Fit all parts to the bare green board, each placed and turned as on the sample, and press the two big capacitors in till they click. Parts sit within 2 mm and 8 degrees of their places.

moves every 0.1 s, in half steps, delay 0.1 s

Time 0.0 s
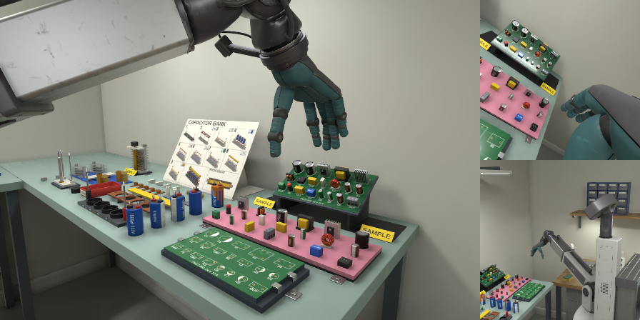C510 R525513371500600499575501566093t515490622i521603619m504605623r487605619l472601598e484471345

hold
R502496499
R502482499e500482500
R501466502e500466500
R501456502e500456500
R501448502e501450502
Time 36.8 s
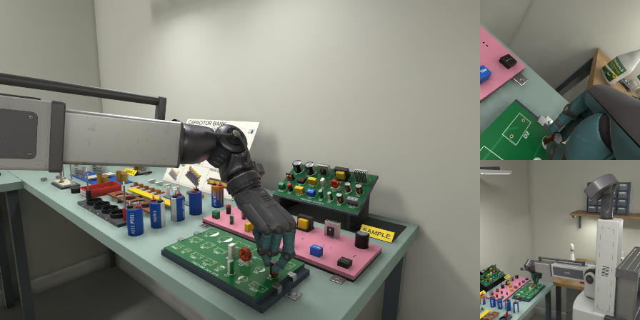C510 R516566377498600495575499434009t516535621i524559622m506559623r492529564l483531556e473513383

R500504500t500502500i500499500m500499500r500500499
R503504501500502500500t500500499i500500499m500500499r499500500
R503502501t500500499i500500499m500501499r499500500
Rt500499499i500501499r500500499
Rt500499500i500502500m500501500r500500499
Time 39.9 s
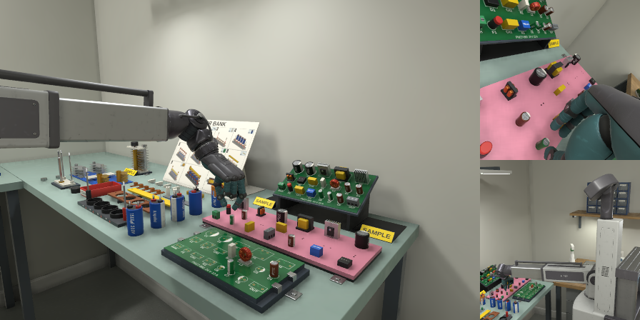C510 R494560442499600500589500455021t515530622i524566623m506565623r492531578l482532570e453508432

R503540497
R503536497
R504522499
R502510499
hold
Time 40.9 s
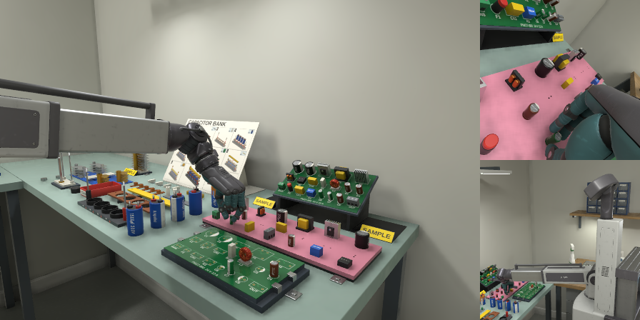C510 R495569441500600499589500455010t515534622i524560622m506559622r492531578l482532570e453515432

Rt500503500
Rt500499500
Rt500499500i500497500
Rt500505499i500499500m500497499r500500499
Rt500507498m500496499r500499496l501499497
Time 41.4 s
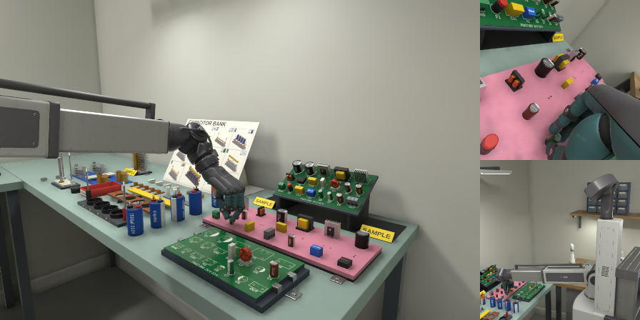C510 R495569441500600499589500455008t515535622i524559622m506558623r492531578l482532570e453515432

Ri499499500l501499496
R502502499t500506497i499497499m499496498r500499496
R502504499t500507497r500499496l501499496
Rr500499496l501499496
Rr500499496l501500496
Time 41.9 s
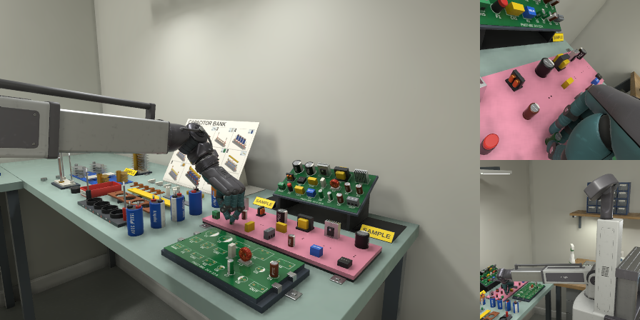C510 R495569441500600499589499455004t515538621i523559622m506556622r492530573l483531564e453515432

Ri499496499r500499496l501500496
Rt500507498r500499496l501500497
R502498499m500497499r500499496l501500497
R502486499r500499496l500500498
R501468496500498500500t500508497r500500496l500500498
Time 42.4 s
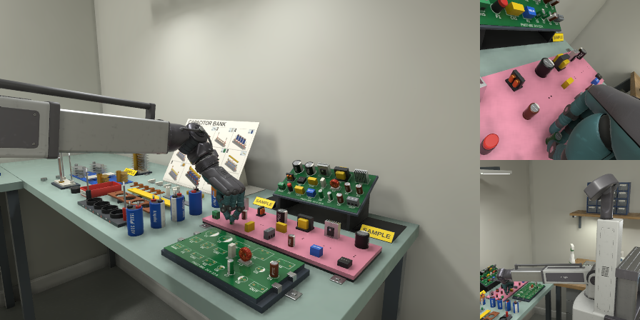C510 R495568442500600499589500455004t515538621i523559622m506556623r492528567l484531558e453514432

R500454481500486500500i499495499m500496498
R498450460500470500500r500500497
R499468437500452500500
R497490420500438500500t500509497i499494498m500495498r500501498
R498498411500434500500
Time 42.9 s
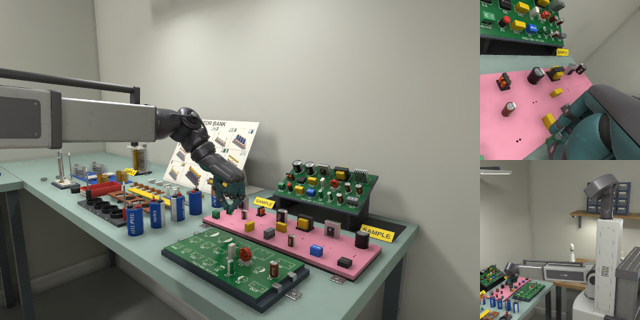C510 R494559429500600499599500488004t515538621i523559622m506556622r492528565l483531556e449506411

R498498411500434500500t500510496
R498500411500434500500
R498500411500432500500
R498500411500432500500
R498502411500434500500
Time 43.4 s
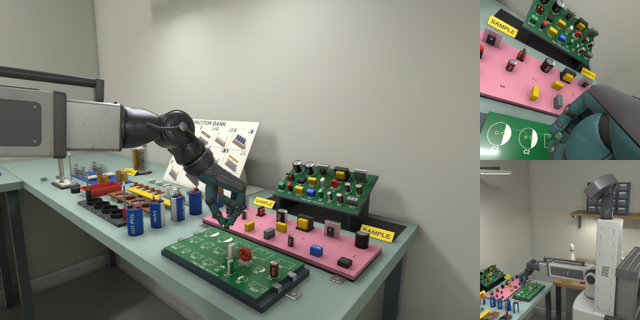C510 R493558404500600500587500550003t515539621i523559622m506556623r492529564l483531556e450505374

R497502414498434501500
R498500418498434501500
R498504430500444500500
R499510449500458500500
R499510475499476503500
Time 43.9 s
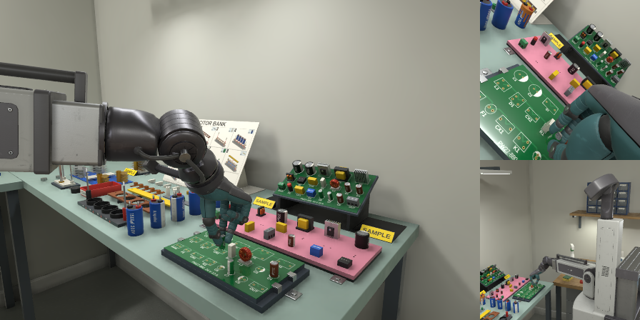C510 R492559384501600500548499587003t515539621i523559622m506556623r492529564l483531556e458506350

R502504493499492503500
hold
R501500502
R501504502
R501520502501492502500t500509497i499493499
R501534502503486501500
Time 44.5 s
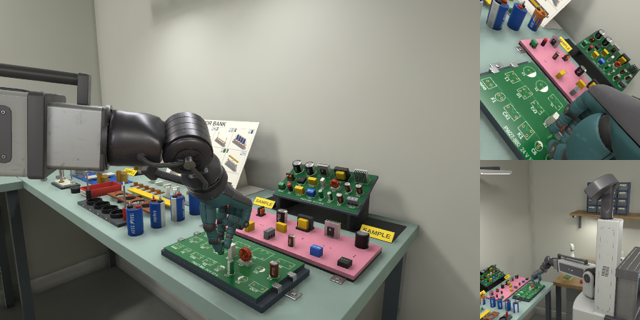C510 R491562383500600500543500590003t515539621i523559622m506556623r492529564l483531556e460508349

R501530502503490501500
R500520500
R500510500
hold
hold
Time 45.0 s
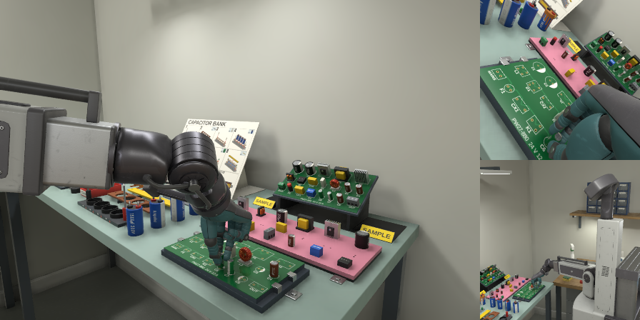C510 R491566383499600501539499592004t514538622i523558622m506555622r492529564l483531556e461512348

R503504501t500508497i500496499m500497498
Rt500503499i500499499m500499499
Rt500499500i500501500m500501500r500500499
R500502500r500500499
Rt500499500i499501500m500501500r499500500
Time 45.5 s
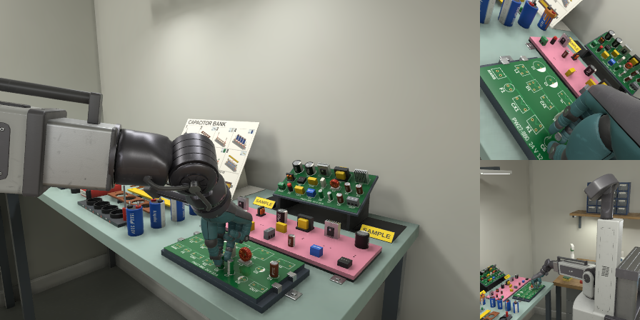C510 R491567383499600501539499592006t514537622i524559622m506557622r493529564l483531556e461513348

Rt500499500m500501500r499500500
Rt500497500i500503501m500503500r500500499
Rt500495500i500506501m500507500r500500503l500500503
Rt501496500i500505500r500501507l500500508
Ri500501500r499501506l500500506
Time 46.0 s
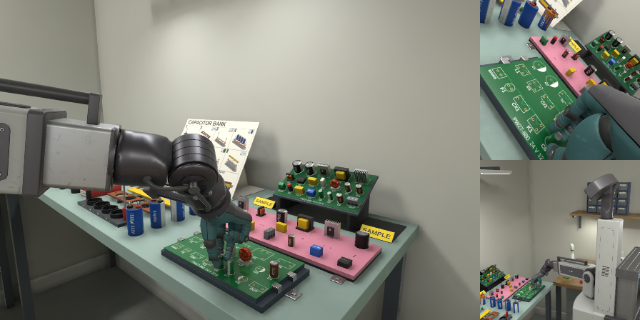C510 R491567383499600501539499592015t514533622i523564623m506562622r492529567l483530558e461513348

R503496501l499502509
R508472505500502500500t500496500i501503500m501504500r499501503
R517450513500506500500r500501503
R548460534500512500500r500501503l501501504
R578482557500518500500i500501500r500501503
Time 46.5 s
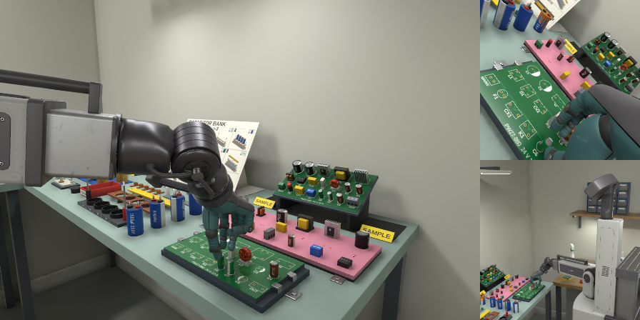C510 R494560385499600501542499591024t515528622i524567623m507567622r491531575l481532568e465507352

R594494566498522501500
R595500568498524501500r500500501
R595502568499524498500l500500501
R592502567501522497500
R577506553501518497500
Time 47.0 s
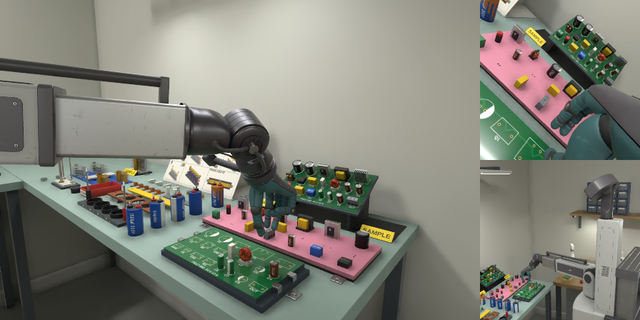C510 R522559405499600500562501579025t515528622i524568623m507568622r492532578l482532570e486506371

R555510540499514498500
R529508521499508498500
hold
hold
hold
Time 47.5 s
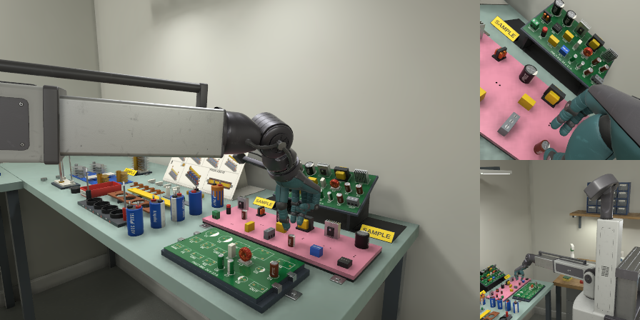C510 R529560410500600499567501575025t515528622i524568623m507568622r492532578l482532570e491507377

R501522497
R501540497
R502540499
R502530499
R500518500
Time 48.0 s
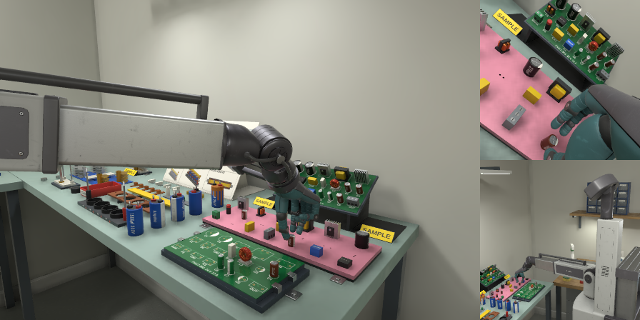C510 R529567410500600500567501575025t515528622i524568623m507568622r492532578l482532570e492514377

R500506500
hold
Rt500502500i500499500m500499500
Rt500505500i500496500m500496500
Ri500496500
Rt500504500i500495500m500496500
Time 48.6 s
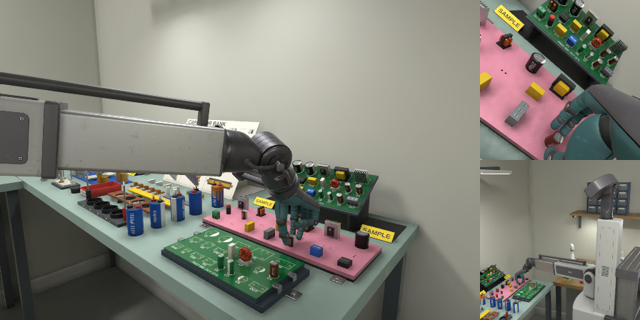C510 R529569410500600500567501575019t515531622i524565623m507565622r492532578l482532570e491515377

Rt500504500i500495499m500496500
Rm500496500
Rt501503499i500499500m499499500l501500500
Rt501507497i499498500m499498499r500499496l501500497
Rt501511496i499496499m499496498l502499496
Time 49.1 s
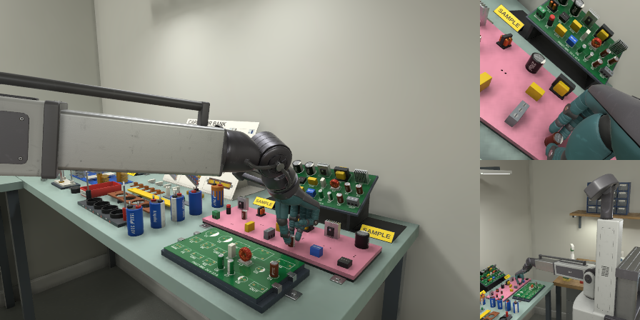C510 R529569410500600500567501575010t515536621i524561623m506561623r492531577l482532570e491515377

R502502499t501509497i499495499r500499496
R502504499i499494498m500495498r500499496l502500496
Rt500508497r500499496l502499496
Rr500499496l501499496
Rt500509497i499495499r500499496l501499496
